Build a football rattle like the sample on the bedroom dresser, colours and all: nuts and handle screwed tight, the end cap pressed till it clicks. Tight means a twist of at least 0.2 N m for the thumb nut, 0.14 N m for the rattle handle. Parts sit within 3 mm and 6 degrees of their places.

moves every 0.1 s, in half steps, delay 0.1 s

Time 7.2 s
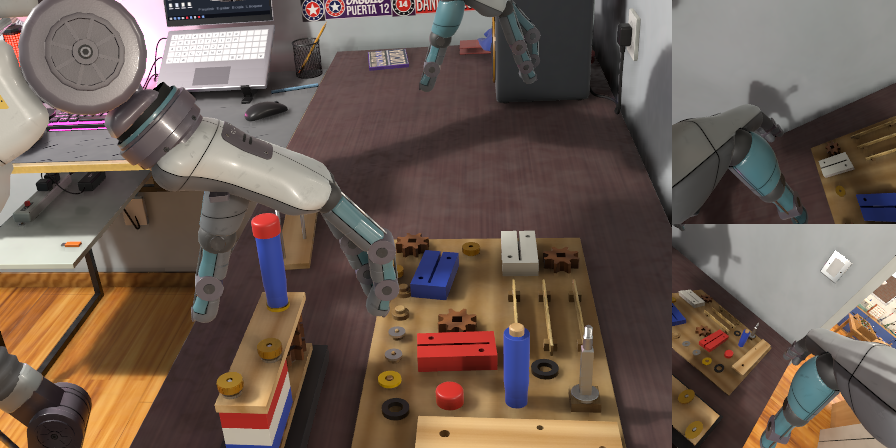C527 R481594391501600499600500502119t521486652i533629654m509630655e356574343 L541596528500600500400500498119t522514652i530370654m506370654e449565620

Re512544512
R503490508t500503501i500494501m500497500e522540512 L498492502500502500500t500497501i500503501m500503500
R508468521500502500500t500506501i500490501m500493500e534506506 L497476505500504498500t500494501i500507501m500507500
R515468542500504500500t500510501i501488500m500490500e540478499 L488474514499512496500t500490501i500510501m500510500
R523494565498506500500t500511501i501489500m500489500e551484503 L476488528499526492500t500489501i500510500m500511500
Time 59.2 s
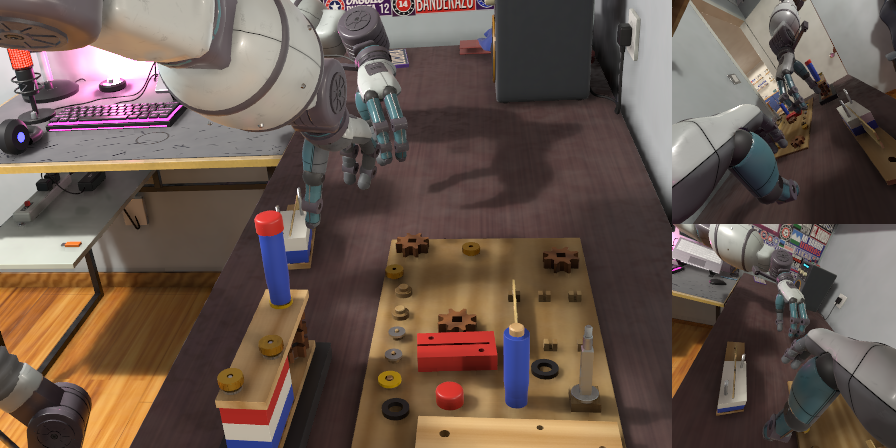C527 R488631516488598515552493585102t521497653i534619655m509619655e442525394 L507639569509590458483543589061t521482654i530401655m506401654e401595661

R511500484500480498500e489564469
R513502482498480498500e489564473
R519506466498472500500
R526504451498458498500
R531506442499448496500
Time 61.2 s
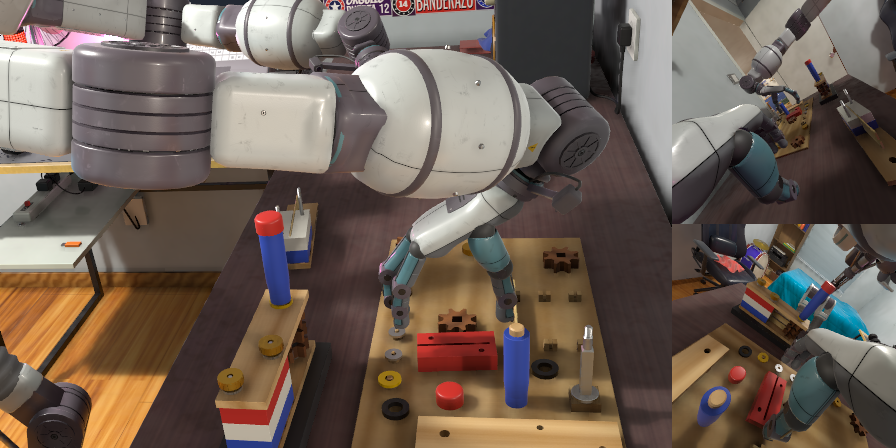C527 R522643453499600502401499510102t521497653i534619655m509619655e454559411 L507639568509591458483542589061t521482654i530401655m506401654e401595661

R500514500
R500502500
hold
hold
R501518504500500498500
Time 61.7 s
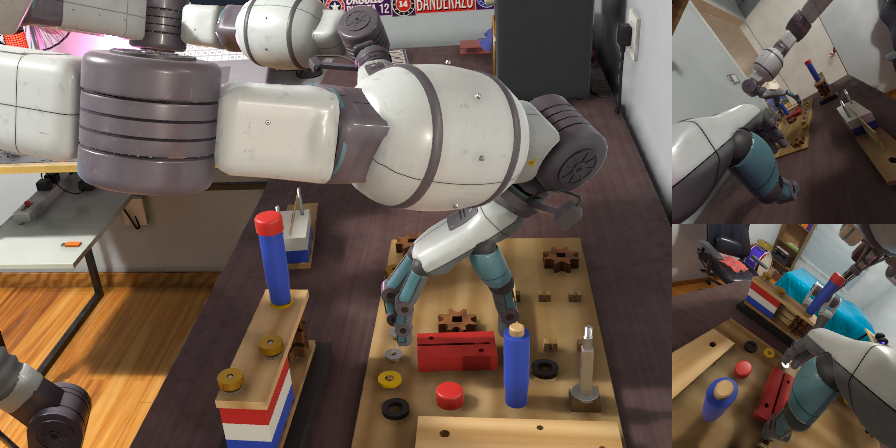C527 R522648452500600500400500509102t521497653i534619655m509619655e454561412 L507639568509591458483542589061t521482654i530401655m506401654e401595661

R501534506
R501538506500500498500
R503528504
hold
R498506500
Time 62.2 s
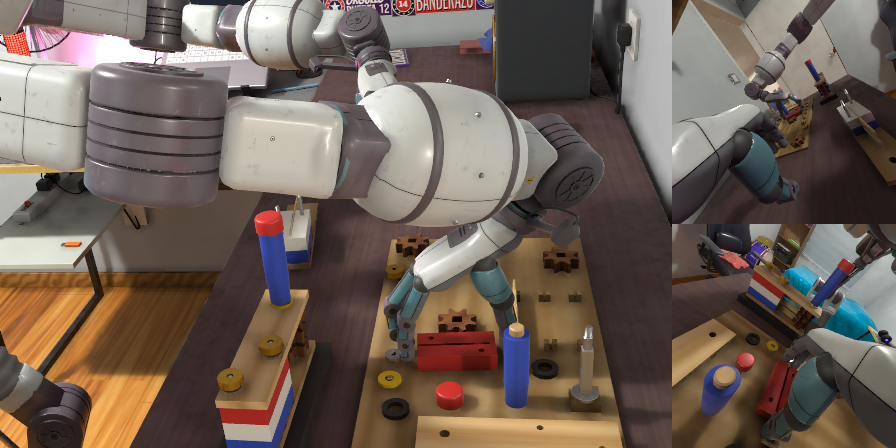C527 R523654453501600500400501509102t521497653i534619655m509619655e455565413 L507640568509591458483542589061t521482654i530401655m506401654e401595661

hold
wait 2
Rt500504500i500497500m500497500
R502500500500498500500t500506500i500495500m500495500
hold
R500500500500500500500t500505500i500495500m500495500
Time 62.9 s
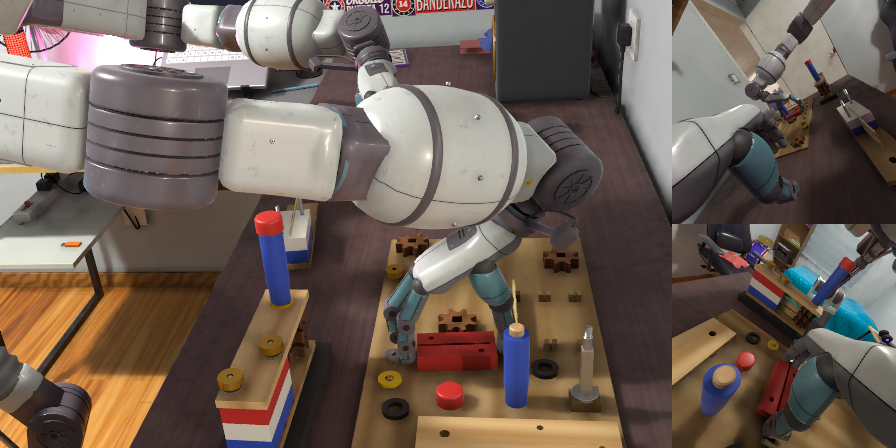C527 R522655453501600500400501509097t522500653i534616655m509617655e455565414 L507639568509591458483542589061t521482654i530401655m506401654e401595661

Rt500501500i500499500m501500500
Rt500509501i500497501m500497500
Rt500518501i500493501m500493500
R500496500t501524500i499489500m499489499
R500484500i499489500
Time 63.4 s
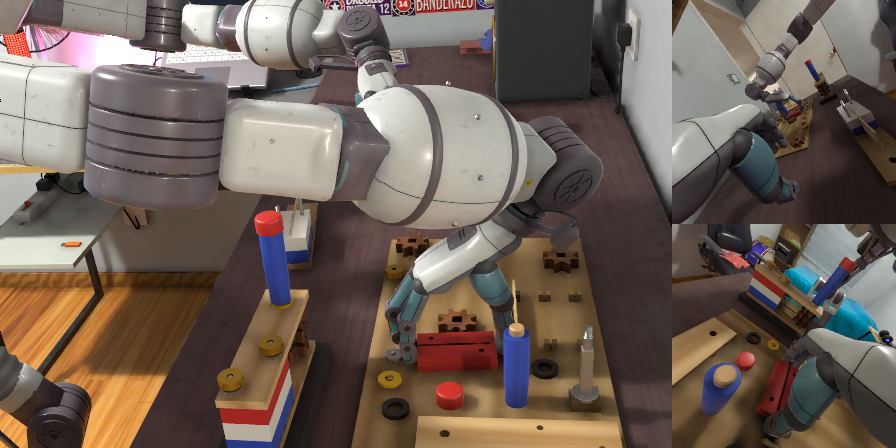C527 R522655453501600500400501509092t521503653i534615655m509615655e455565414 L507639568509591458483542589061t521482654i530401655m506401654e401595661

R498468502500502500500i499488500m500489499e499478492
R487448518500512500500e494468479
R473438541500524500500e488466467
R451446571500538500500e483474458
R439456594500550502500e478482457
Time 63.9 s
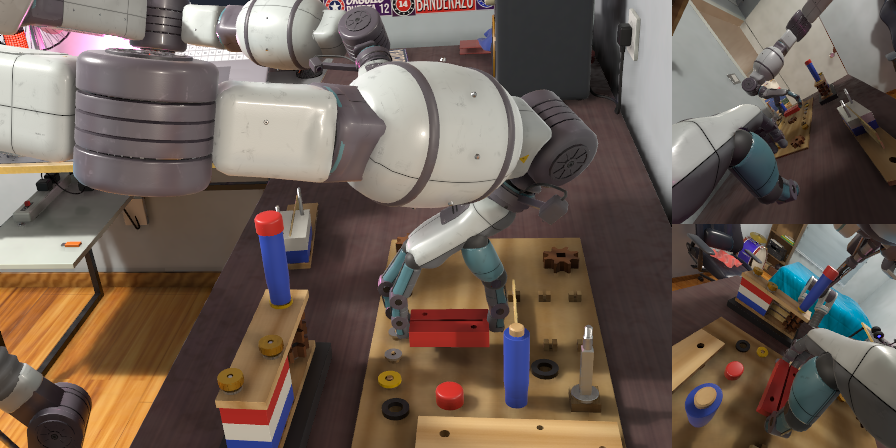C527 R520646457502600499401502517090t522504653i534614654m509614654e454560410 L507640568509591458483543589061t521482654i530402655m506401654e401595661

R429466605500558502500e476488453
R427466608502560502500e474490452
R427466608504560501500e476488457
R427466608505560503500e475486460
R427466608505560503500e478484465
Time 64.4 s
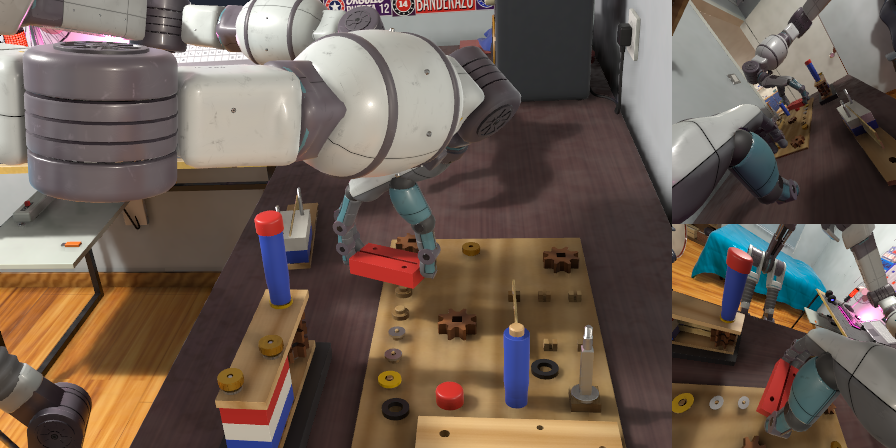C527 R503636482502600497420503560090t522504653i534614654m509614654e448555399 L507639568509590458483543589061t521482654i530401655m506401654e401595661

R429466605504560501500e480480469
R429466607504560501500e483472474
R427466608504560501500e489466484
R427464608504560501500e495454495
R429466605504558499500e504438511
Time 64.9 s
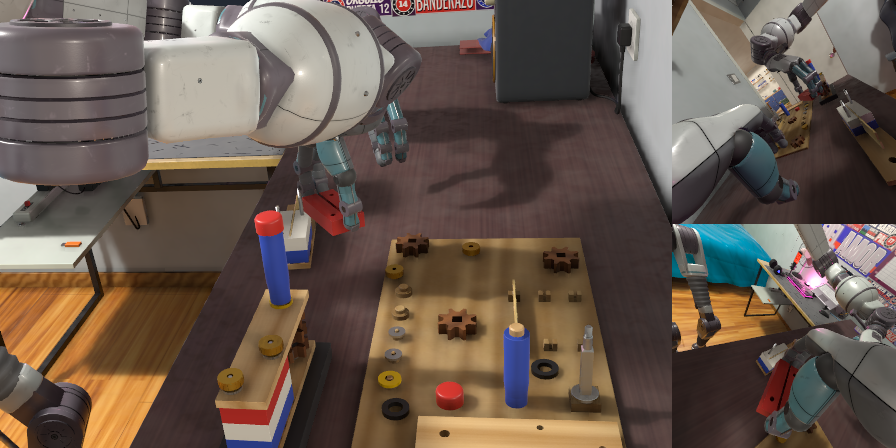C527 R485628508500600498460502592090t522504653i534614654m509614654e445548394 L507640568509591458483543589061t521482654i530402655m506401654e401595661

R433480597506552499500e511432527
R440494587504548499500
R456512564504534499500
R476534537504518499500
R492540512504508499500
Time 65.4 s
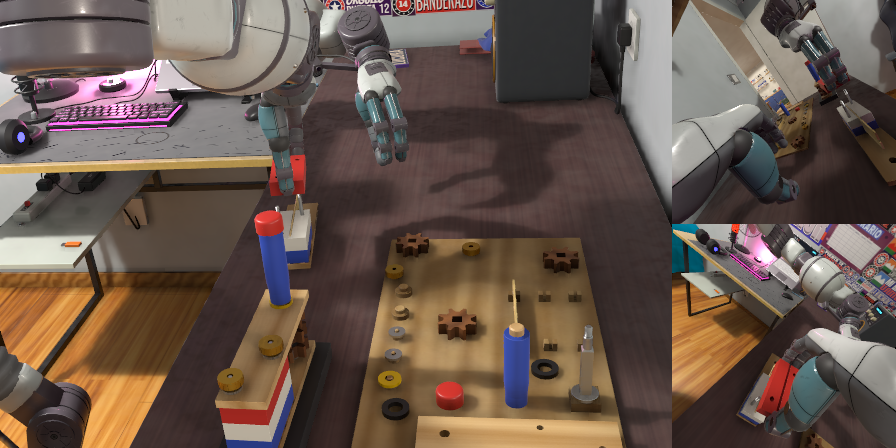C527 R470624530499600499501501600090t522504653i534614654m509614654e448531402 L507639568509590458483543589061t521482654i530401655m506401654e401595661

R498524500
R500504500502500500500
Re500496502
hold
hold
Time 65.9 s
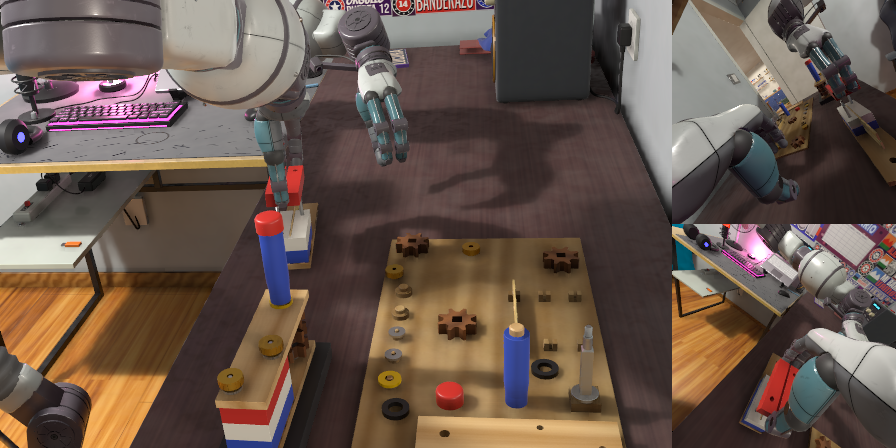C527 R469630532499600501505499600090t522504653i534614654m509614654e449533403 L507639568509591458483542589061t521482654i530401655m506401654e401595661

hold
hold
hold
R502508498498500498500
R504514497495500497500
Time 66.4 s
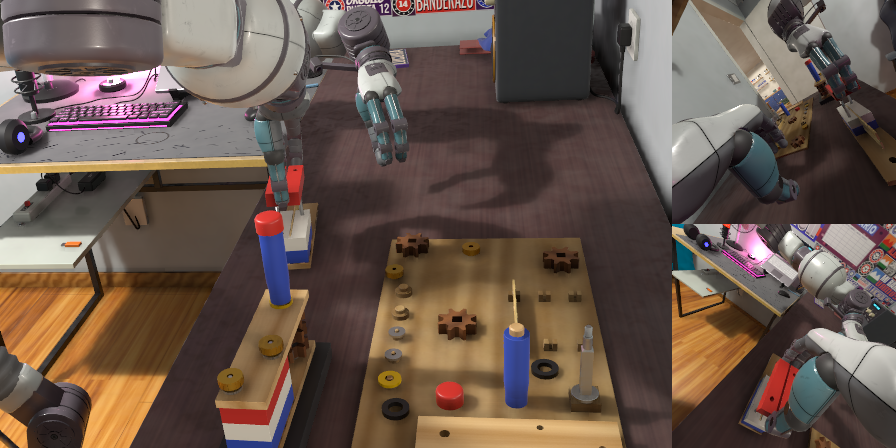C527 R469629532499600501505499600090t522504653i534614654m509614654e449532403 L507640568509591458483542589061t521482654i530402655m506401654e401595661

R502518500
R502516500
R500512500
hold
hold
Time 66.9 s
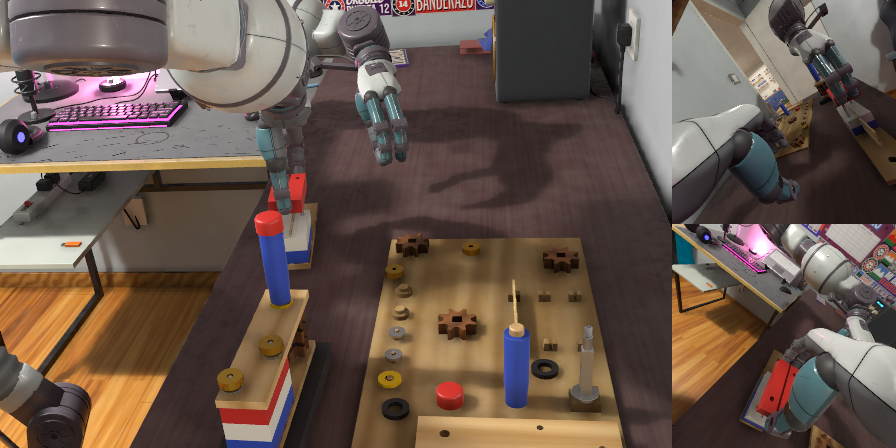C527 R469633532501600499505501600090t522504653i534614654m509614654e450533405 L507640568509591458483542589061t521482654i530401655m506401654e401595661

hold
hold
R500514500
R500532500e505512507
R500544500e508518509
R500542500e508516511
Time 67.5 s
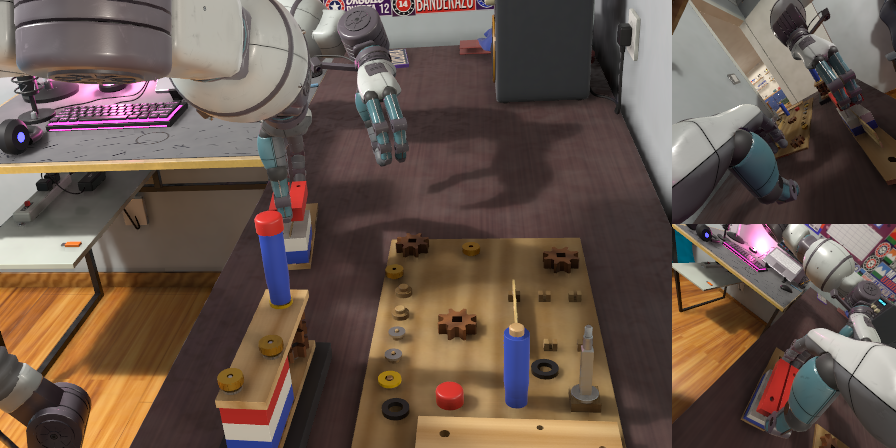C527 R469637532501600499505501600090t522504653i534614654m509614654e451535405 L507639568509591458483542589061t521482654i530402655m506401654e401595661

R498536498
R500518500
R500508500
hold
hold
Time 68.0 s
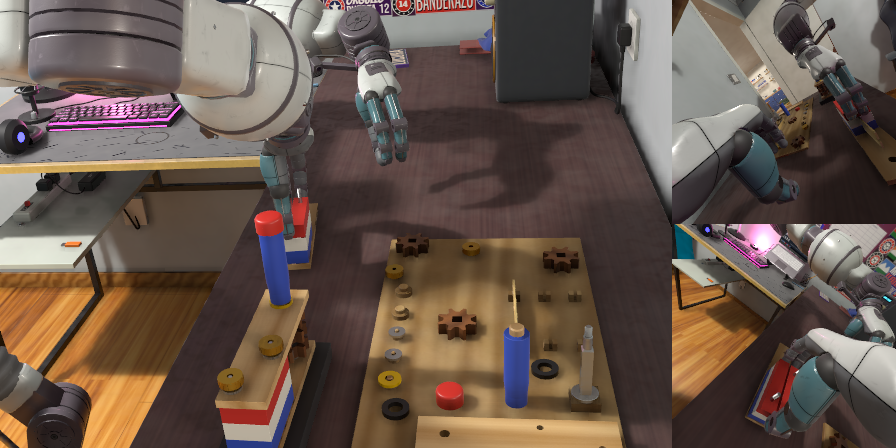C527 R469643532501600499505501600090t522504653i534614654m509614654e452538407 L507639568509591458483542589061t521482654i530401655m506401654e401595661

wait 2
Rt501511501i500494501m499495500
Rt500499500i500499500m500499500
Ri500501500m500501500
hold
Rt500501500i500501500m500501500
R500498500t500499500i500501500m500501500
R500486500t500495500i500505500m500505500
R500474500t500491500i500508500m500508500
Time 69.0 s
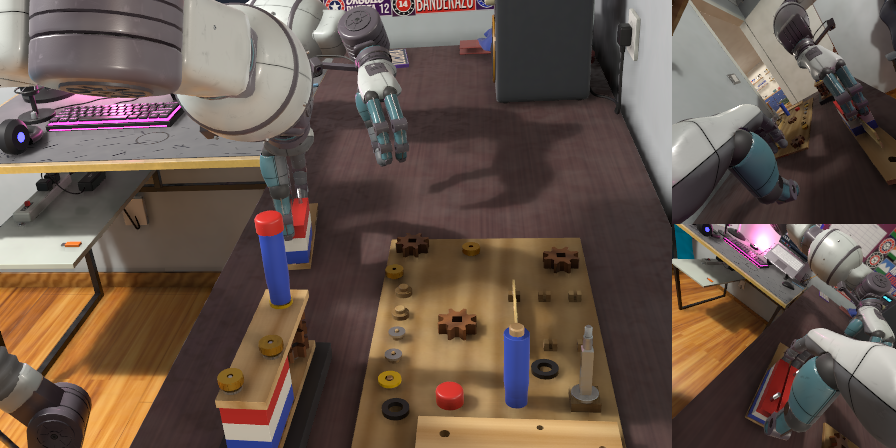C527 R469643532501600499505501600095t522501653i534616654m509616654e452538407 L507640568509591458483542589061t521482654i530401655m506401654e401595661

R500468500t500493500i500506500m500506500
R500472500t500497500i500502500m500502500
R500482500t500501500
Ri500499500
hold
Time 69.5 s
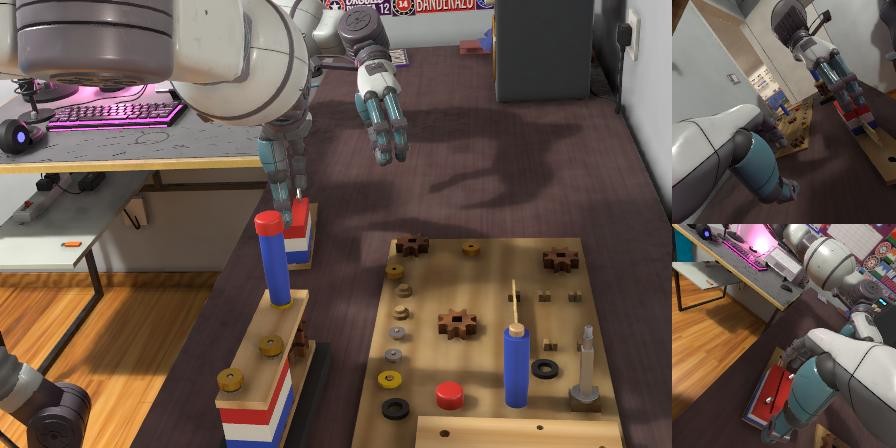C527 R469637532501600499505501600109t522493653i534622654m509622654e451535405 L507639568509591458483543589061t521482654i530401655m506401654e401595661

hold
R502488500t500502500i500497500m500498500
R504476497500504500500t500505500i500494500m500494500e495480497
R516466489500510502500t500509500i500491500m500491500e490474488
R529466479501518504500t500510500i500490500m500490500
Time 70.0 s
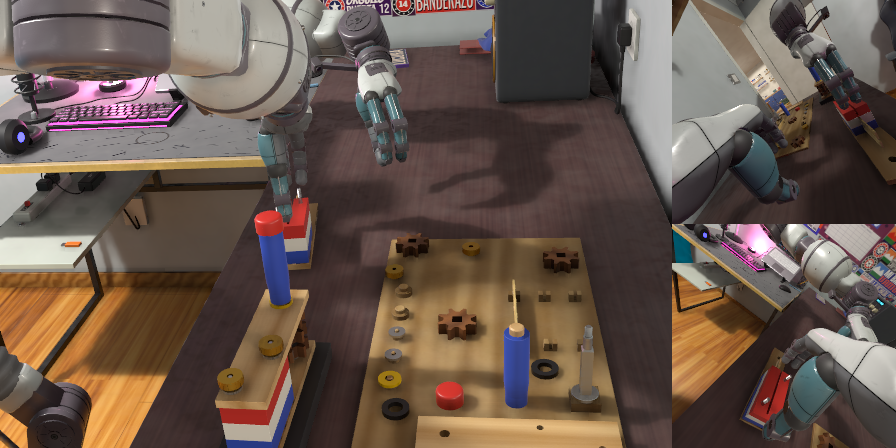C527 R470634531501600499506501600100t522498653i534617654m509619654e450534405 L507640568509591458483542589061t521482654i530401655m506401654e401595661

R547476468503528504500t500511500i500489500m500489500
R556494458503536506500t500511500i500489500m500489500
R561504455503540506500t499511500i500489500m500489500e481490471
R565506454505542505500t499510500i500489500m500489500e484494476
R566504456505540503500t500510500i500489500m500489500
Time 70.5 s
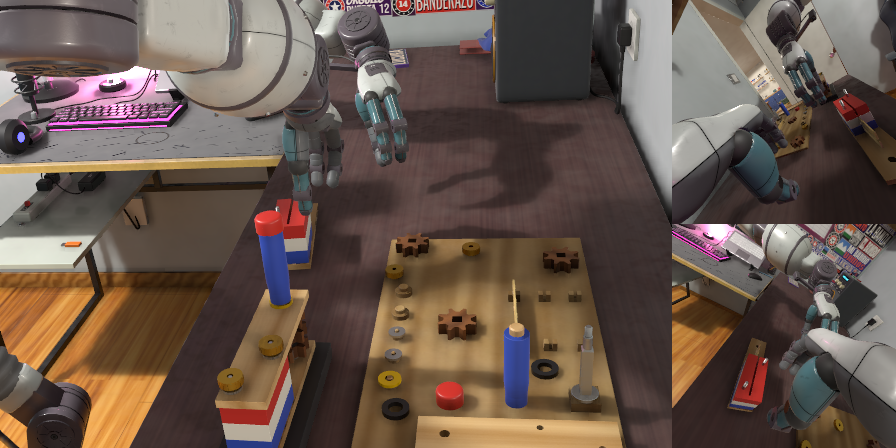C527 R482631523496600502533500594067t521514653i534601654m509602654e446531399 L507639568509591458483542589061t521482654i530402655m506401654e401595661

R559512453505540503500t500509500i500489500m500488500
R565496454504540501500t500509500i500489500m500488500
R561506453505540503500t500509500i500489500m500488500
R561510453505540503500t500510500i500489500m500489500e486516476
R561506455506540501500t500510500i500490500m500494500e486516478
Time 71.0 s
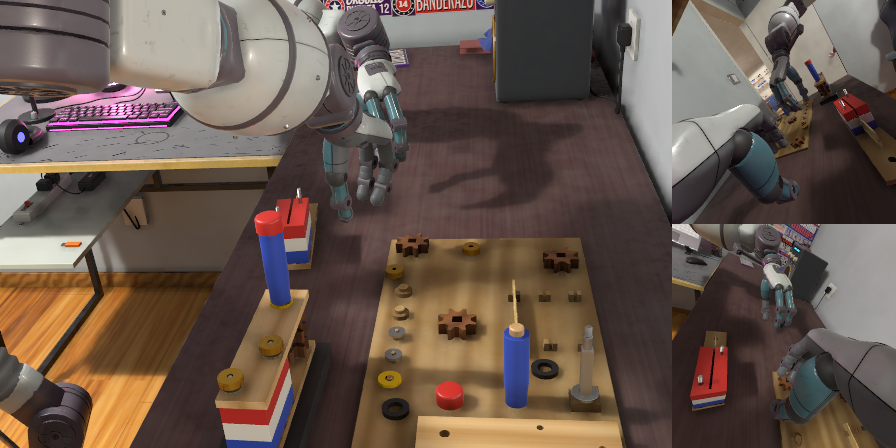C527 R498632512494599508564498577036t521527653i534584655m509584654e442532392 L507639568509591458483542589061t521482654i530401655m506401654e401596661

R564504457506542501500t500511500i500495500m500495500
R559512455504542501500t500502499
R561506455504540499500t501512496i499493498m500491497
R561506453506540499500t500501500i500499500m500498500
R561506453506540499500t500502500i500499500m500499500e491530485
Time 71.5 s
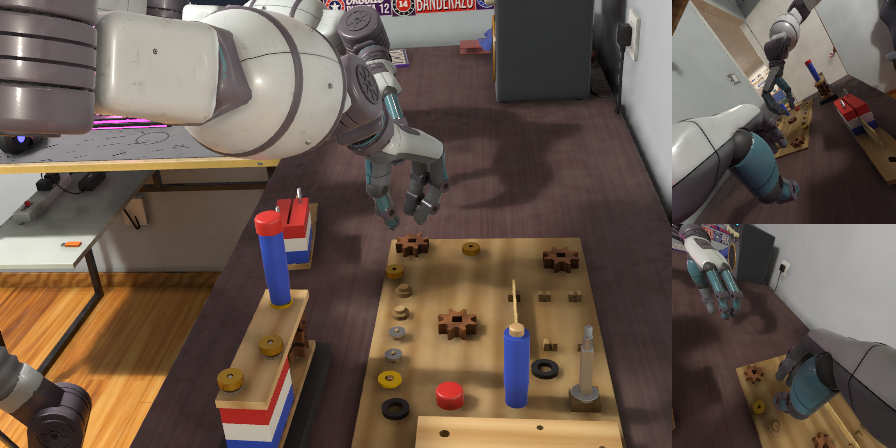C527 R514633501496599515586496550013t522540652i533574654m509574653e440538387 L507639568509591458483542589061t521482654i530401655m506401654e401595661

R559506455506540499500t501510498i499496499m499496499e494526491
R560506457506540499500t500499501i500501501m500501501e497526494
R560508457506540497500t500501500i500499500m500499500e499530496
R561510455506540497500t499494502i501504501m501504501e502530500
R559506455506540497500e502526502
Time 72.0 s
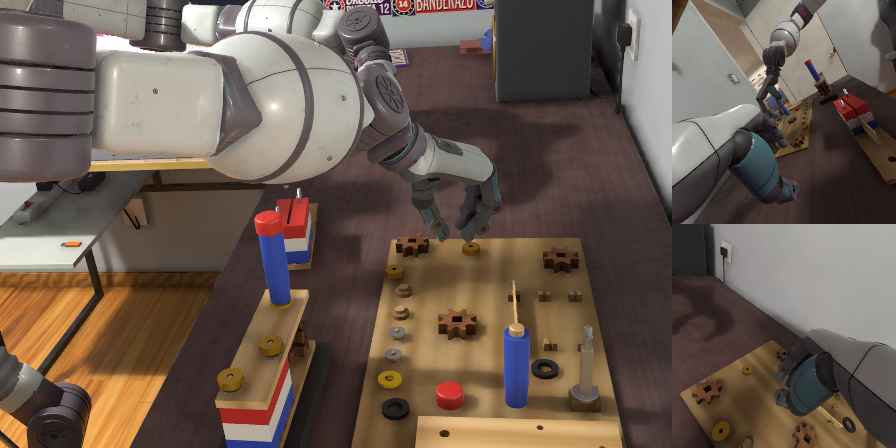C527 R529635490503598521598494517011t522542652i533573654m509574654e438545385 L507640568509591458483542589061t521482654i530402655m506401654e401595661

R559506455506540497500e505524505
R554512458503538495500e508526509
R547526466501532496500
R536536476502524498500
R520546488502514498500
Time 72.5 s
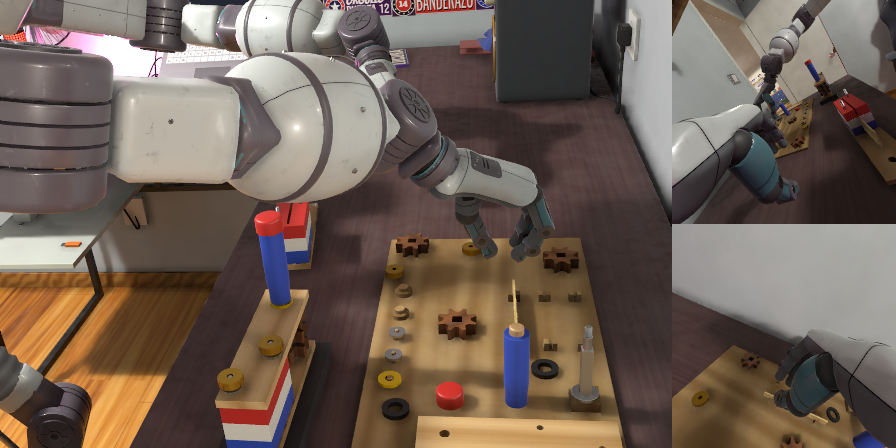C527 R543638480512596524599492486015t521540653i534576655m510576654e440551386 L507639568509591458483542589061t521482654i530401655m506401654e401595661

R507546495
R500538500500502498500e503518506
R500526500
R500516500
R498508500
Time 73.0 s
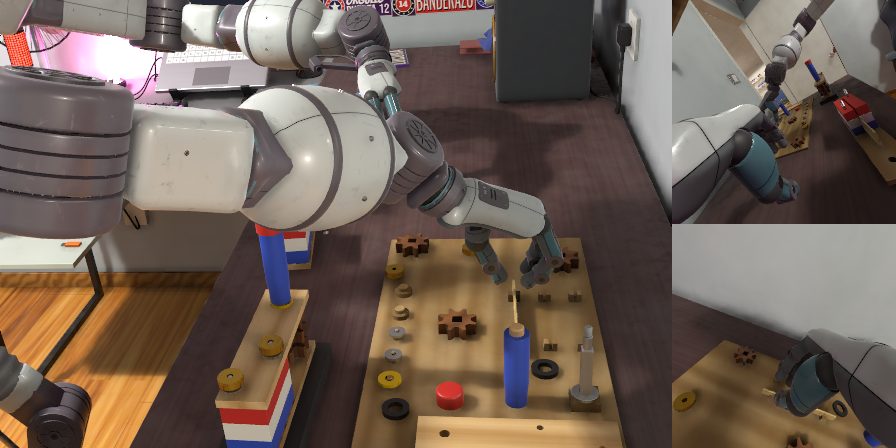C527 R545647479513596524598491481015t521540653i534576655m510576654e441557388 L507639568509591458483542589061t521482654i530401655m506401654e401595661

hold
hold
hold
R502516498500500502500
R503532495501500504500
R501538496
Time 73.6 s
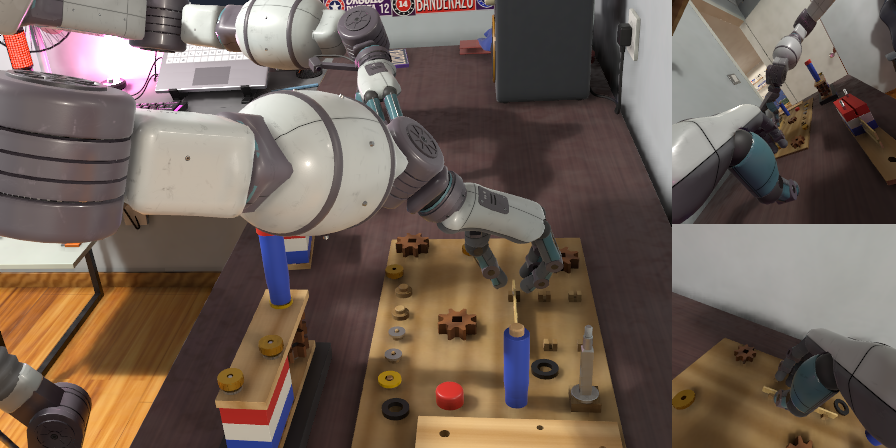C527 R545648479513596524598491481015t521540653i534576655m510576654e441558389 L507639568509591458483543589061t521482654i530401655m506401654e401595661

R502526498
hold
R500504500
hold
hold
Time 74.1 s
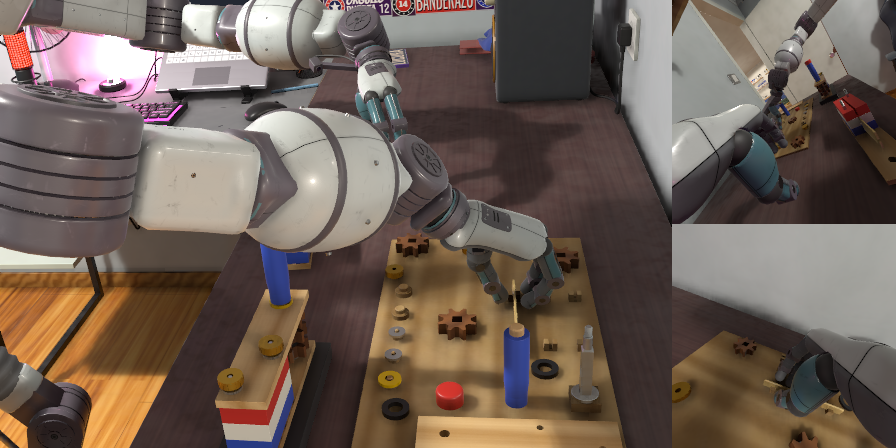C527 R545654478512596524598493481015t521540653i534576655m510576654e441561389 L507639568509591458483542589061t521482654i530401655m506401654e401595661

hold
Rt500504500i500497500m500497500
Rt500505500i500495500m500496500
Rt500505500i500495500m500496500
Rt500505500i500495500m500495500
Rt500504500i500495500m500495500
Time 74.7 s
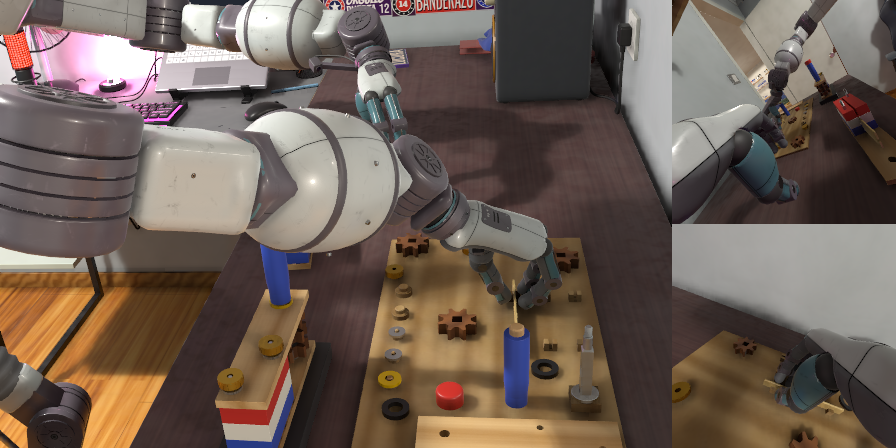C527 R545654478512596524598493481007t521545653i534571655m510572654e441561389 L507639568509591458483542589061t521482654i530401655m506401654e401595661

Rt500504500i500495500m500495500
Rt500504500i500495500m500495500
Rt500502499i499499499m499500499
Rt501506498i499498499m499499499
Rt501509497i499497498m499498498
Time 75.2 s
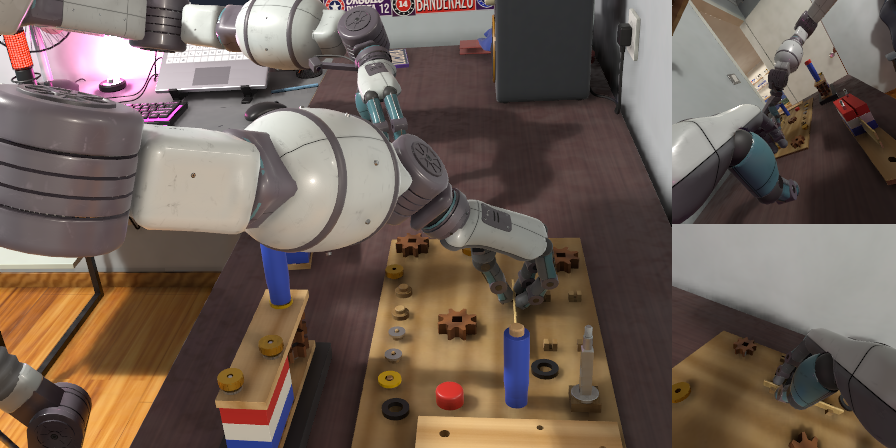C527 R545654478512596524598493481000t521547654i534567655m509568654e441561389 L507639568509591458483542589061t521482654i530401655m506401654e401595661

Rt501508497
Ri499495498m500496498
hold
hold
R500490500i499496499
